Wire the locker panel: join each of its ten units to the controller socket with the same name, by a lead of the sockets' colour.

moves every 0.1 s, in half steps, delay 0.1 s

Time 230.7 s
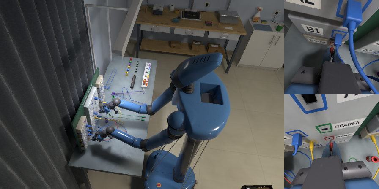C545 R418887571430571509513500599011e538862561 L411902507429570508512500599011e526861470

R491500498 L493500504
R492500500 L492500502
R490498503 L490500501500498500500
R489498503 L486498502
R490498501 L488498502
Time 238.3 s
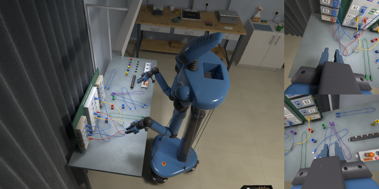C545 R505860654430571509512500599022e596874620 L485861500430571509513500599022e583874510

hold
hold
hold
hold
hold
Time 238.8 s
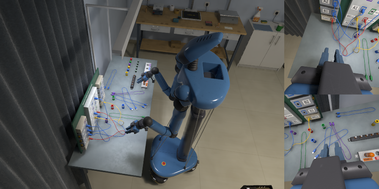C545 R505861655430571509513500599022e596874620 L485861501430571509513501599022e582874510

R488506502500498500504
R469516507
R444528515498496501500
R422540519498494501500
R406550522498492501500
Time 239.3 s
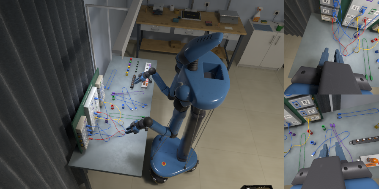C545 R493867657430571506509501600026e590873623 L485861501430571509513501599022e583874510

R398556522500494500500
R396560523501494502500
R399562524501494502500
R401566524501496502500
R404570523502498501500
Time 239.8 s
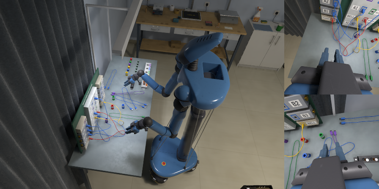C545 R465884664429571501504502600026e574870630 L485861501430571509513500599022e582874510

R412572520502498501500
R420572518502498501500
R439568512
R460558506
R478542503
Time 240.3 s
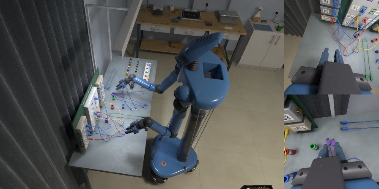C545 R447901668429571501502500600026e563865635 L485861501430571509513500599022e583874510

R488524502502500499500
R496510501
hold
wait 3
R501500502
hold
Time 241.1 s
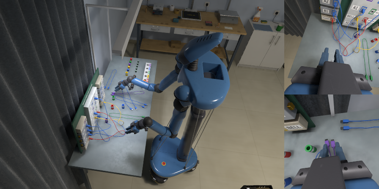C545 R445906668429571502502500600026e560863635 L485861501430571509513500599022e583874510

hold
hold
R490504501
R480512504
R475528506
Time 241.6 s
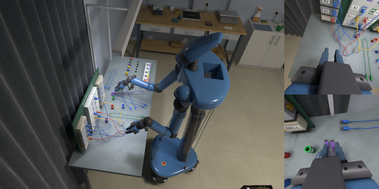C545 R443907669429571502502500600026e557862636 L485861501430571509513500599022e582874510

R475542506
R484544503
R494540502498502501500
R500528500
R504520501
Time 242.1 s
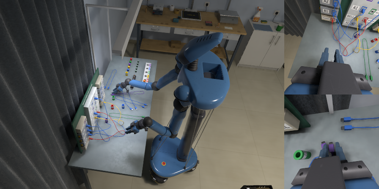C545 R439916670428570502503501600026e552858638 L485861501430571509513500599022e582874510

R504522499501500498474
hold
hold
hold
R501520504501500496500
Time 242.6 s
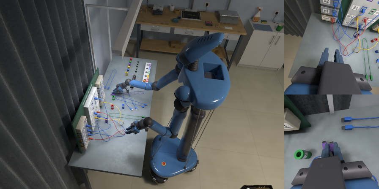C545 R439916669428569502503501600017e552858638 L485861500430570509513500599022e583874510

hold
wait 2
R502518506500502494500
R503518511502504493500
R503518518
R503518524
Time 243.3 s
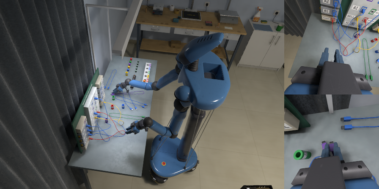C545 R439916670429571503504500600017e552858638 L485861500430570509513500599022e583874510

R503518522
R503518518499500496510
hold
hold
hold
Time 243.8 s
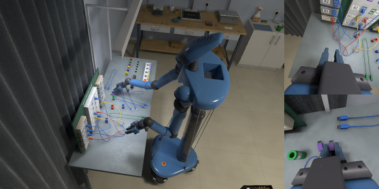C545 R440919673430572502504501600027e551857640 L485861501430571509513500599022e583874510

hold
hold
hold
hold
hold
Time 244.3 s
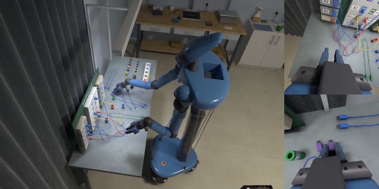C545 R439919674431572503504500600027e550856640 L485861501430571509513500599022e582874510

hold
hold
R500498500501504502500
R498498499501508504500
R495500497501508504500
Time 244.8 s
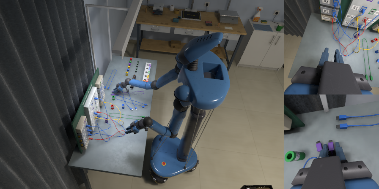C545 R439919674430571505507500600027e551857640 L485861501430571509513500599022e582874510

R495500497
R498500499500502500500
hold
hold
R500500500500500500473
hold
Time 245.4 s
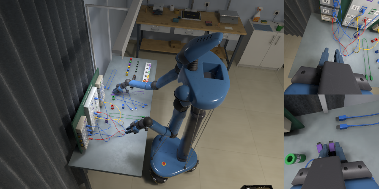C545 R438919673430571507509500600027e551857639 L485861501430571509513500599022e582874510

hold
hold
hold
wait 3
R502490501504500499500
R504476501506500498500
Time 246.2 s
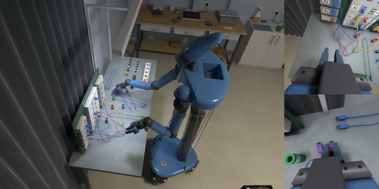C545 R438919673430571507509500600017e551857639 L485861501430571509513500599022e582874510

R510452499511500495500
R522432497517502488500
R539418499521508485500
R558412497523514485500
R576410496525522486500
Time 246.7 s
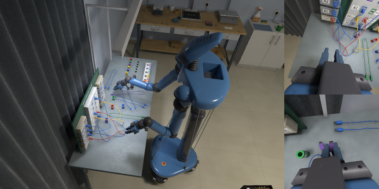C545 R443905673435574517511487598017e556861635 L485861501430571509513501599022e582874510

R591410496527528486500
R600412493526532488500
R606414491524534491500
R610416490525538493500
R609414488524538495500
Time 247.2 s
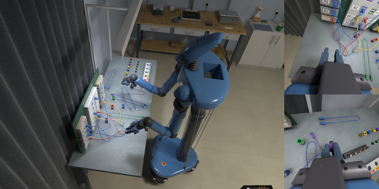C545 R468880671452573549532463587017e568868626 L485861501430571509513500599022e582874510

R607412487521538500500
R605406489522540504500
R597398490521540508500
R589392490521540515500
R579384491521538521500
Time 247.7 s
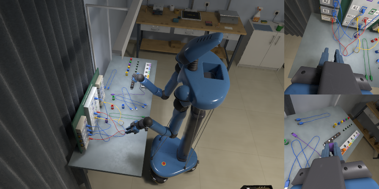C545 R497855668474559576560449561017e574870620 L485861501430571509513500599022e582874510

R567378492520536523500
R550372491519534528500
R535366492518530532500
R520364492516524533500
R508364493516520533500 L501500502502500499512
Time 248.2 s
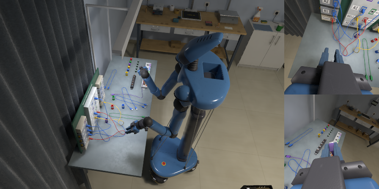C545 R513821665488540591587460529017e561866615 L485861501430571509513501599022e583874510

R498372494517516528500 L503504516508498498500
R492386494515512523500 L507508536515496495500
R490396495512508519500 L512516567530494489500
R489408497511504516500 L518524595544492480500
R489418497510502512500 L522530615551490474500
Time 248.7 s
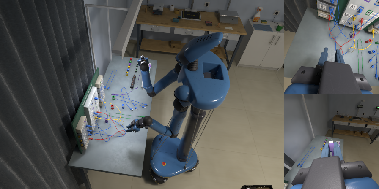C545 R513788663493526596597480512017e538850610 L486863509433572516510487599033e584874511

R489426497507502510500 L525532626553488469500
R491434498507502510500 L527534630554488465500
R491438498507502508500 L526534628553486461500
R491440498506502507500 L526532628550486458500
R494440500506502507500 L527532625547486456500
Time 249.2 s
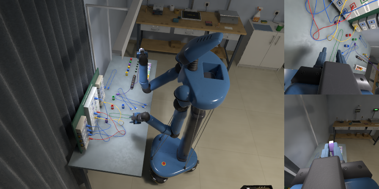C545 R510767663493518598599490509017e525834607 L494873546454575548484440578034e586874511

R494442500507502508500 L527532625544486453500
R494442500506502507500 L527532625540484452500
R496440499506502507500 L525534626537482449500
R498440499506502507500 L525534624536482447500
R498444499506502505500 L524534622534482446500
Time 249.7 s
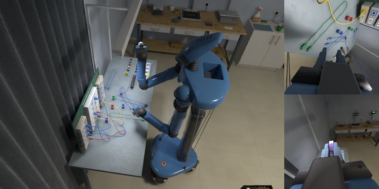C545 R509752663494513599600495506017e519824606 L500881577475569568447432550034e583874512

R498450501506500505500 L524536622531480445500
R500458500504500505500 L522538621529478443500
R502468501503502503500 L519540618525476444500
R502478499 L518544614521474446500
R500488500 L516548608517474447500
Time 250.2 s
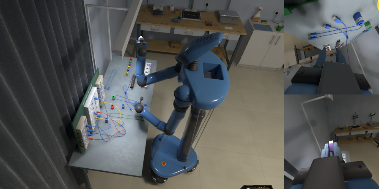C545 R508740663495509599600500505017e515814605 L507892610493557582411460520034e576873518

R500500500 L512548588513474452500
R500510500 L507542565509478462500
R502518499 L504532541505484475500
R502522499 L501522523502490485500
R502514499 L500512508500494494500
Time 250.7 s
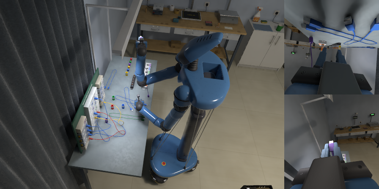C545 R508741663495509600600500505017e516815605 L510904631496550587400497498034e570872526

hold
R500500500 L500498500500500500500
hold
hold
hold
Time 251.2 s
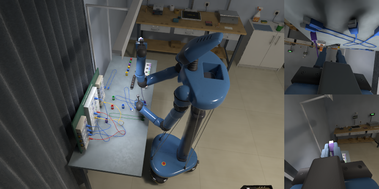C545 R508743663496509600600500505017e516817605 L510905632496550587400500495034e570871526

hold
hold
hold
hold
hold
